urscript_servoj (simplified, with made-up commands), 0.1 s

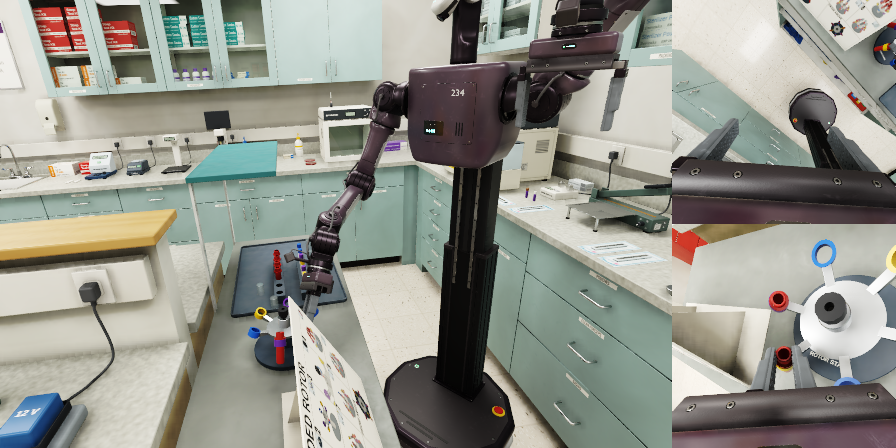R joints 13 16 -27 79 -17 -41 73, 601 -107 115, 60 22 -77, -27 -85 -45, 18. L joints -7 144 20 100 -84 54 117, 421 355 608, 0 0 -100, 0 -100 0, 110. Torso joints 941. Base. Camera 1098 518 684, -66 -66 -36, -70 72 -5
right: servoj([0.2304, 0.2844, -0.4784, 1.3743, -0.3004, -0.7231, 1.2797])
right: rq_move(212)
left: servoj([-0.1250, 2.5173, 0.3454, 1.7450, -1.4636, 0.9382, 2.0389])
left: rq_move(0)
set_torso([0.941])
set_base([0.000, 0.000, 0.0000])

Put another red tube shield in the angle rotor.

right: servoj([0.2310, 0.2822, -0.4808, 1.3713, -0.2977, -0.7214, 1.2787])
right: rq_move(184)
set_base([0.000, 0.000, -0.0002])
